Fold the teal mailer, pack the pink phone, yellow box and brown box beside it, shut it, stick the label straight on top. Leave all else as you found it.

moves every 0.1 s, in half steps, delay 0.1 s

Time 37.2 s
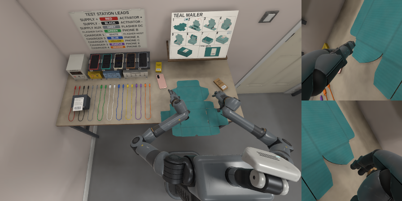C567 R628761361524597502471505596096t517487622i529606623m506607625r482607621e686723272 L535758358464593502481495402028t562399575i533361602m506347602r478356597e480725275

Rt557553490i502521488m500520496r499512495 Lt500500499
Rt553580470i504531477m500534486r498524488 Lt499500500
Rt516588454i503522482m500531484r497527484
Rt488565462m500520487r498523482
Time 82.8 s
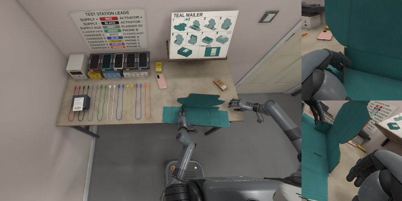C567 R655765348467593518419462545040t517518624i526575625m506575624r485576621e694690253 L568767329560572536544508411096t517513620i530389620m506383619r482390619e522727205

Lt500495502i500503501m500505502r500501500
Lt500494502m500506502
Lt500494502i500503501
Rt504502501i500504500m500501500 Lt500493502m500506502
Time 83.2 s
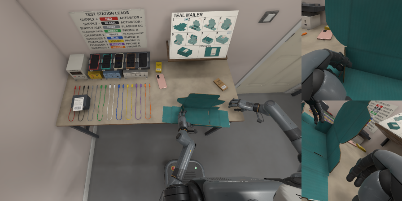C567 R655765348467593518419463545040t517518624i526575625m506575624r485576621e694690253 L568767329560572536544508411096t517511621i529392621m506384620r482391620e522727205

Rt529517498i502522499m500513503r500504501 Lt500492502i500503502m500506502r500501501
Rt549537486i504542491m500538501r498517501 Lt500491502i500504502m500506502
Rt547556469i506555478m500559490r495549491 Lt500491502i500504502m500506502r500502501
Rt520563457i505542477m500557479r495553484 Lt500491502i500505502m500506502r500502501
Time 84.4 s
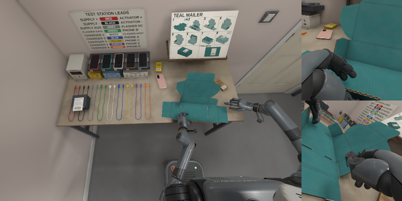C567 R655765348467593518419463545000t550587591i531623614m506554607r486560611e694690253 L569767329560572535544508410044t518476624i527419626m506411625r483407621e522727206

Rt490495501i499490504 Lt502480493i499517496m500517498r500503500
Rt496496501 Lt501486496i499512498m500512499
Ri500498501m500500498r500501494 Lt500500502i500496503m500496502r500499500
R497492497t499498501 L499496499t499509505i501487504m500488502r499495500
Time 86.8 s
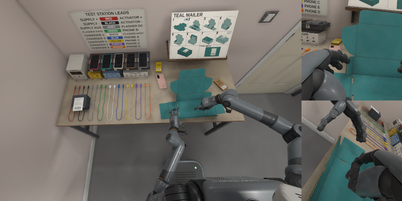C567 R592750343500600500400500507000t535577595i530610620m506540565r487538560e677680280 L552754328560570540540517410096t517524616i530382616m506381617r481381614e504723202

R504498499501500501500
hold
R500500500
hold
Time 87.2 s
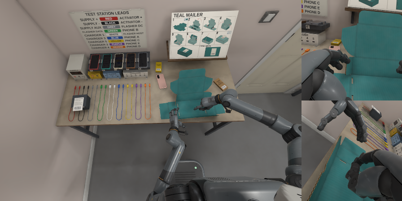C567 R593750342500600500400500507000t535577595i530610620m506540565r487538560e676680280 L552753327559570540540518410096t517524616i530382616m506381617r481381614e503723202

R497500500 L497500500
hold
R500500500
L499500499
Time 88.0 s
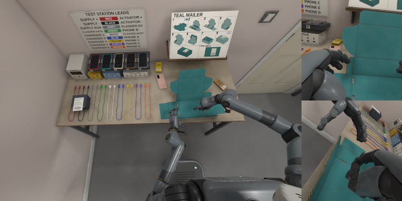C567 R593750343500600500400500507000t535577595i530610621m506540565r487538560e676680281 L551754327560570540540517410096t517524616i530382616m506381617r481381614e503723202

Rt490438531i500497503m500527552r500510545
Rt486425520i500497502m500560553r497547559
Rt485439505m500557533r495564545
Rt490464496m500537508r495558516
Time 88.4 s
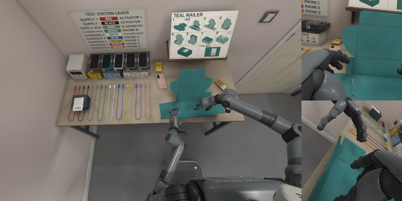C567 R593750343500600500400500507065t525511627i529607623m506578623r486561616e676680281 L552754327560570540540518410096t517524616i530382616m506381617r481381614e503723202

Rm500519499
Rt498494498r499513497
hold
R497508500t499505502i500497501m500496500r500499499 L500500497
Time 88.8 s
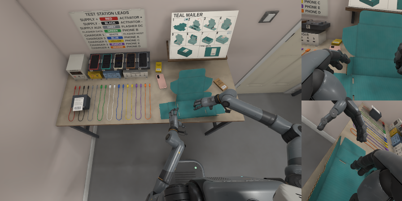C567 R593750343500600500400500507096t518488622i529607623m506606625r482606621e676680281 L552754327560570540540518410096t517524616i530382616m506381617r481381614e503723202

R484540504500494500500t499511501i499492501m500490500r501491500 L496500487
R470576507500490500500t500512501i499489501m500488500r501487500 L493500476
R466588506500490500500t500511500i499488500m500488500r501488500 L490502470500502500500
R470580502i499495500m500495500r501494500 L490502468
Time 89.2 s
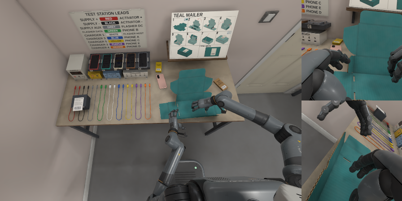C567 R588761343500600500400500502082t517498623i528596625m506596624r483595621e671684282 L551754324560570540540518410096t517524616i530382616m506381617r481381614e503722199

R479562496501498499500t500503499i500495500m500496500r500496500e465522505 L491502469
R487550487t500496499i500496500m500498500 L494502475500502500500
R496530476t500511501i499489501m500493500r500499500 L496502482
R501512467t500505500i500497500m500499500 L497504489
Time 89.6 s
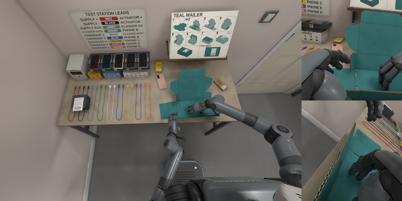C567 R584774342500600500400500500072t517501624i527589625m506590624r484590621e662690283 L549754318560570539538518409096t517524616i530382616m506381617r481381614e501720193

R501502456t500515499i500494500m500497500
R499500446500502500500t500495499i501505500m500503500 L501504499
R498502436499504501500i501506500 L500504500
R498502434499506501500 L500506500
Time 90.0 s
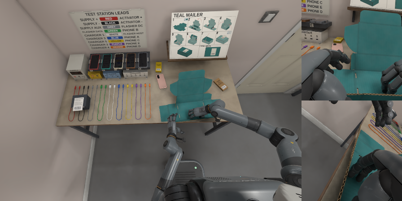C567 R584775332500600500400500501061t517510624i527586625m506589625r484590621e668691279 L549755317560570539538517409096t517524616i530382616m506381617r481381614e501719192

R499502438500506500500t500495500 L501506501500498500500
R498500448500506500500e528498480 L501506501
R498500467t500499500 L503508503501498501500
R503498491i500499500 L503508503
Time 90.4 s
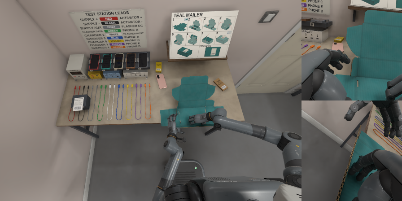C567 R584775319500600500400500506071t517503624i528590625m506590624r484590621e676692274 L549756317560570540539518410096t517524616i530382616m506381617r481381614e503720192

R513496527t500503500i500498500m500499500 L503508506
R523496556500502500500t501509500i500495500m500497500 L503510506501498499500
R528498572t500500499i500501500m500500501 L504510507
R528500572t500497500i500502500m500501500 L506510508501498501500
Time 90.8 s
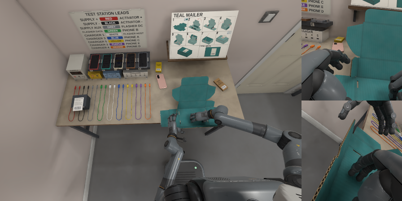C567 R587774327500600500400500507064t517508624i527587625m506588625r484590621e676690275 L549758318559569541540519410096t517524616i530382616m506381617r481381614e506721192

R519510549 L506510511501496501500
R509520525t500498500 L504510510
R501516507 L503506506
hold
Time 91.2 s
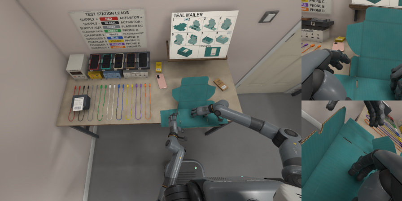C567 R590776336500600500400500507071t518502624i528590625m506590624r484590621e671691278 L550760320558569543542520411096t517524616i530382616m506381617r481381614e510722193

hold
Rt498502500
Rt497502500
hold
Rt497503500i500499500 L500500503
hold
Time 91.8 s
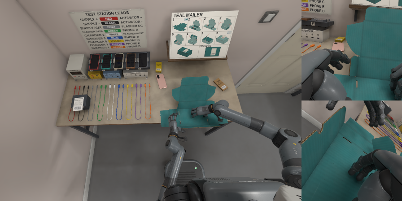C567 R590776336500600500400500507071t518502623i528590625m506590624r484590621e671691278 L551760320558569543542520411096t517524616i530382616m506381617r481381614e511723193

L501500504
Rt497503501m500501501
hold
Rt497504500
L500500517t500503499i500498499m500498499r500498499
L502498541497502500500
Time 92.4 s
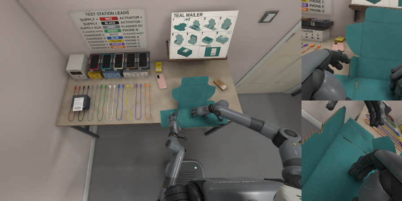C567 R590776336500600500400500507070t516503624i527589625m506590624r484590621e671691278 L551760321558569543542520411096t517524616i530382616m506381617r481381614e511723193

L502498558496502499500i500499499e468510564
L502500561496504499500e468508570
L503504554496504499500e477506561
L509504542497506500500
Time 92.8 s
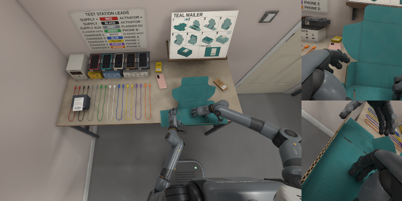C567 R590776336500600500400500507070t516504623i527589625m506590625r484590621e671691278 L551760332560570540540517410096t517528615i531381615m506379616r481379613e506724205

Ri500501500 L514504534497506500500
Rt499502501 L521506527497504500500
L526506517499504501500
Rt500502501 L521506507500508500500
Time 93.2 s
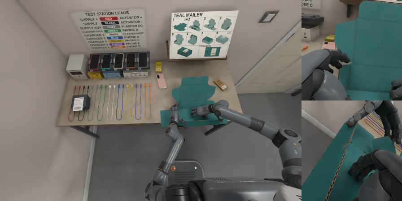C567 R590776336500600500400500507070t516504624i527590625m506590625r484590621e671691278 L555761337562570536536515408096t516528615i531381615m506379616r481379613e503725214

Rt500502500 L514508503500508500500
R503514500 L510514498t501499501
L507516496
L504516496m500501500
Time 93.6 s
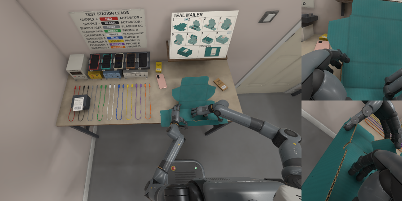C567 R590776336500600501400500507070t516504624i528590625m506590625r484590621e671691278 L558762337563570533532515407096t517527615i531381615m506379616r481379613e502725217

Rt500502500 L503512497
Lt499501499r500502501
Lt499498500i500503501m500503501r501506504
Rt501502500 Lt499497502i500504502
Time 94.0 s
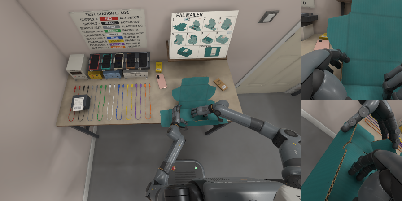C567 R590776336500600501400500507070t516504624i528590625m506590625r484590621e671691278 L558763336563570534532516407096t518527616i531380615m506378615r481380613e504725215

Lt499496502m500504502
Lt499497501i500503502r500502501
Rt501501500 Lt499494501i499508505m500509505r500504502
Lt500492502m500509505r501507504
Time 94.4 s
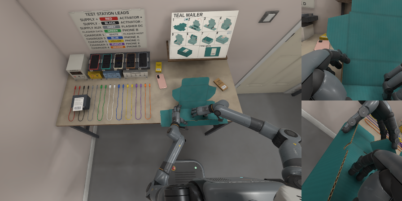C567 R590776336500600501400500507070t516504624i528590625m506590625r484590621e671691278 L558763336563570534533516407096t517524617i530382616m506379616r481386617e504725215

L501508504t500493503
Lt500496502i500503502m500506503
Lt500497501
Lt500498501m500504502
L504512496494500497500
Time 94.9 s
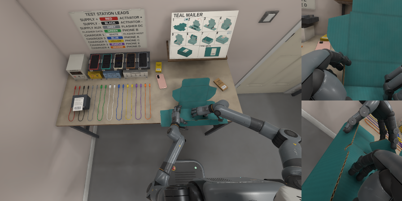C567 R590776336500600501400500507070t516504623i528590625m506590625r484590621e671691278 L558763336562570535533517407096t517522617i530386619m506382619r482392621e505726214

L508512486493498499500t500499500i500502500
L513514481493496499500
L515514481493494499500
Rt502501500 L520514483491490497500
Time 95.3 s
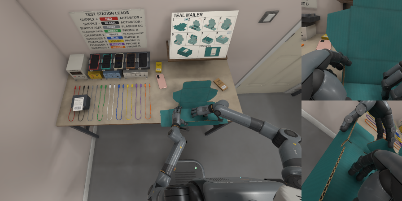C567 R590776336500600501400500507070t516504623i528590625m506590625r484590621e671691278 L559763333562570535535516408096t517521617i530388619m506381619r482392621e507726211

L521514484491488497500i500499500e538504478
L522516486491486497500e537502483
L524516487491486497500e539502485
L518514493493490496500
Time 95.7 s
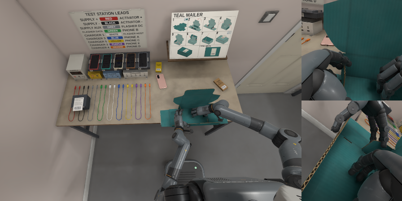C567 R590776336500600501400500506070t517503623i528590625m506590625r484590621e671691278 L562765330559571539544512411096t517521617i530389620m506379618r482392621e516727206

hold
hold
hold
Rt502501501 Lr500495499
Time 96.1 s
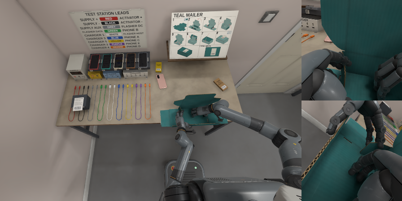C567 R590776336500600501400499506070t517503623i528590625m506590625r484590621e671691278 L564766329557571541549510413096t517521617i530388620m506379618r482392621e521727204

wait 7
Rt501501500m500502501
hold
hold
R503486494m500502500
R504454490
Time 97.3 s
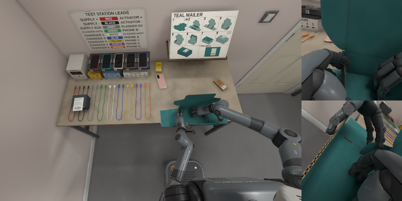C567 R590776336500600501400500506070t517504624i528590625m506590625r484590621e671691278 L564766329557571541548510413096t517521617i530388620m506379618r482388620e521727204

R506422486m500500499
R513410479t499499500m500499500e547452492
R520418483e544452490
R530440490500502503500m500499500e538464484
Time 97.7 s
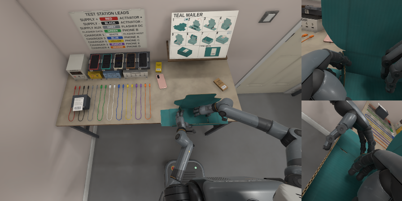C567 R592761333500600501400500507070t518504624i528590625m506591624r484590621e679684277 L564766329557571540548510413096t517521617i530388620m506379618r481388620e521727204

R554462499500508508500
R578478506503514514500
R595490509503518520500
R603498509506522523500
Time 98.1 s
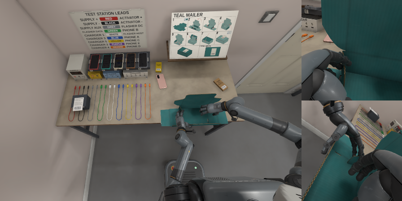C567 R603752332494600502401494513070t517503624i528590625m506590625r484590621e689677270 L564766329558571540548510413096t517521617i530388620m506379618r481388620e521727204

R609504509507524524500
R608508507506524523500
R606512509506522523500e526504442
R602516510504520521500e516516449
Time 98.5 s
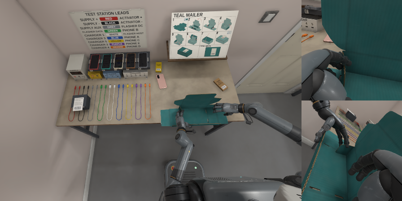C567 R625752334478597509407476529070t517503624i528590625m506590625r484590621e699676254 L564766329558571540548510413096t517521617i530388620m506379618r482388620e521727204

R591516516503516517500e507522465
R574516522502512513500e497524486
R557522542501506507500e483530514
R543534562
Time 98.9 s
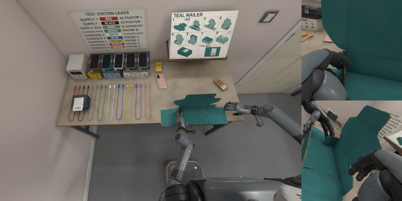C567 R644754337467593516416463539070t517503624i528590625m506590625r484590621e701679247 L564766329557571540548510413096t517521617i530388620m506379618r481388620e521727204

R530546577
R523550576
R512534548
hold
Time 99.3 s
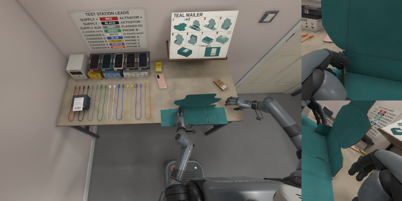C567 R651763352465592516416462539070t517503624i528590625m506590625r484590621e691689259 L564766329557571540548510413096t517521617i530388620m506380618r481388620e521727204

hold
hold
R501502501
hold
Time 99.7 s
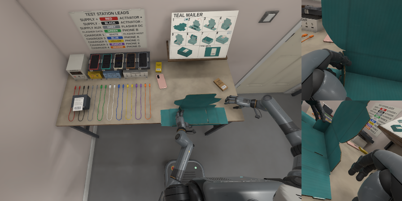C567 R651765354466593516416462539070t517503624i528590625m506590625r484590621e689690261 L564766329558571540548510413096t517521617i530388620m506379618r482388620e521727204

Rt505503500i500503500
Rt532520499i501515497m500511501r500504500
Rt553545487i503529490m500531498r499514499
Rt550567468i505544476m500546489r497534491
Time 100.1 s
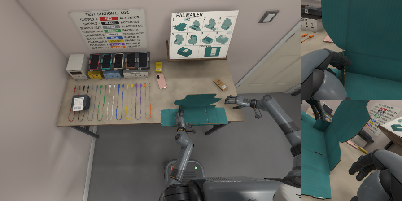C567 R652765354466593516416462539069t527508625i528595624m506593625r483591621e689690261 L564766329558571540548510413096t517521617i530388620m506379618r481388620e521727204

Rt517575455i504536476m500543481r496541484
Rt487559462i502519484m500530480r497532483
Rt480533480i501508492m500514489r498516488
Rt488510496i500502498m500503498
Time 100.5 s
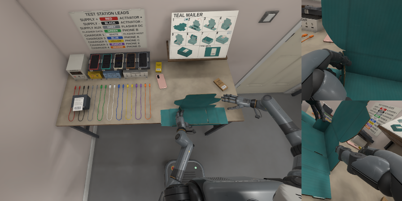C567 R652765354466593516416462539035t573590581i533639600m506645609r479634607e689690261 L564766329558571540548510413096t517521617i530388620m506379618r482388620e521727204

Rt495498506i499495505m500481513r501492506
Rt493489513i498481517m500425518r505452519
Rt484484516i497476519m500397482r508408496
Rt476483513i498481513m500419446r507414455
